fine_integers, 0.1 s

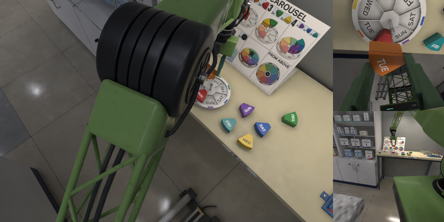R 948 75 940, -38 -6 -92, 12 -99 1, 47. Base. Camera 469 -68 1596, 36 26 -90, 53 -84 -3
94762,7543,93952,30409,1797,-6031,4662,0,0,0

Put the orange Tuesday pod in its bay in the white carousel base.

93720,10192,91146,30035,3938,-6167,4074,18,0,-2
